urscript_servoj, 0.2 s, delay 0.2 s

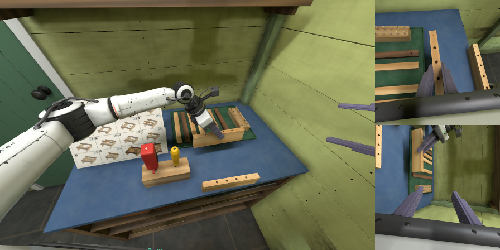R joints 60 125 -63 131 -25 28 -133, 405 -352 1140, 75 49 -44, 50 0 87, 76. L joints 78 16 -83 79 -87 57 -14, 522 -101 943, 7 -60 -80, -95 -28 13, 19. Torso joints 386. Base. Head 5 45. Camera 151 7 1357, 71 6 -71, 9 -100 0
servoj([1.0492, 2.1736, -1.1031, 2.2839, -0.4379, 0.4886, -2.3237]) # right
rq_move(104) # right
servoj([1.3542, 0.2866, -1.4489, 1.3816, -1.5144, 0.9915, -0.2415]) # left
rq_move(217) # left
set_torso([0.386])
set_base([0.000, 0.000, 0.0000])
set_head([0.0884, 0.7844])

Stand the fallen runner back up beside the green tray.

servoj([1.0510, 2.1737, -1.1049, 2.2840, -0.4372, 0.4892, -2.3252]) # right
servoj([1.2475, 0.2172, -1.5061, 1.2163, -1.6119, 0.8611, -0.4187]) # left
rq_move(254) # left
set_base([0.000, 0.000, -0.0001])
